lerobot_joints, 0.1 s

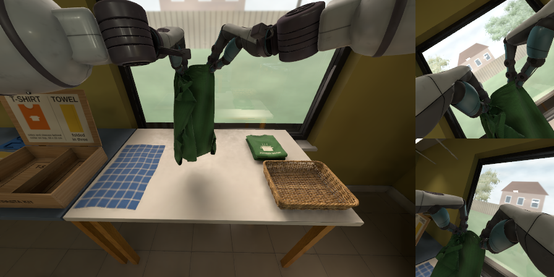R joints -8 137 47 115 15 -14 128, 763 -19 516, 41 58 -71, 72 27 64, 0, tips 21 48 154, 30 64 155, 7 62 155. L joints 143 50 -94 123 32 -66 82, 775 88 509, 69 -10 -71, -71 10 -70, 0, tips 16 -46 153, 29 -61 154, 5 -65 155. Torso joints 412. Base. Head 0 35. Camera 234 -1 580, 82 0 -57, 0 -100 0
{"right_j1.pos": -7.8, "right_j2.pos": 136.7, "right_j3.pos": 46.9, "right_j4.pos": 115.4, "right_j5.pos": 15.0, "right_j6.pos": -14.3, "right_j7.pos": 128.4, "right_grip.pos": 0, "right_thumb_x.pos": 20.9, "right_thumb_y.pos": 48.1, "right_thumb_z.pos": 154.0, "right_index_x.pos": 30.0, "right_index_y.pos": 63.7, "right_index_z.pos": 155.3, "right_middle_x.pos": 6.7, "right_middle_y.pos": 61.8, "right_middle_z.pos": 154.6, "left_j1.pos": 143.0, "left_j2.pos": 50.0, "left_j3.pos": -93.8, "left_j4.pos": 123.3, "left_j5.pos": 31.7, "left_j6.pos": -66.4, "left_j7.pos": 82.2, "left_grip.pos": 0, "left_thumb_x.pos": 16.4, "left_thumb_y.pos": -45.8, "left_thumb_z.pos": 153.0, "left_index_x.pos": 28.9, "left_index_y.pos": -60.8, "left_index_z.pos": 154.2, "left_middle_x.pos": 4.9, "left_middle_y.pos": -64.6, "left_middle_z.pos": 155.5, "t1.pos": 411.8, "forward.pos": 0.0, "left.pos": 0.0, "turn_left.pos": 0.0, "pan.pos": 0.0, "tilt.pos": 34.9}

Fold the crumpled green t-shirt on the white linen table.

{"right_j1.pos": -0.8, "right_j2.pos": 140.3, "right_j3.pos": 42.4, "right_j4.pos": 114.6, "right_j5.pos": 19.4, "right_j6.pos": -12.2, "right_j7.pos": 127.4, "right_grip.pos": 0, "right_thumb_x.pos": 24.4, "right_thumb_y.pos": 77.8, "right_thumb_z.pos": 142.4, "right_index_x.pos": 28.5, "right_index_y.pos": 43.2, "right_index_z.pos": 146.4, "right_middle_x.pos": 7.0, "right_middle_y.pos": 53.1, "right_middle_z.pos": 150.3, "left_j1.pos": 142.3, "left_j2.pos": 50.9, "left_j3.pos": -93.3, "left_j4.pos": 123.9, "left_j5.pos": 32.1, "left_j6.pos": -62.3, "left_j7.pos": 80.9, "left_grip.pos": 0, "left_thumb_x.pos": 24.4, "left_thumb_y.pos": -73.6, "left_thumb_z.pos": 142.3, "left_index_x.pos": 28.5, "left_index_y.pos": -44.7, "left_index_z.pos": 147.0, "left_middle_x.pos": 6.5, "left_middle_y.pos": -53.1, "left_middle_z.pos": 149.5, "t1.pos": 411.9, "forward.pos": -0.1, "left.pos": 0.2, "turn_left.pos": 0.0, "pan.pos": 0.0, "tilt.pos": 34.9}
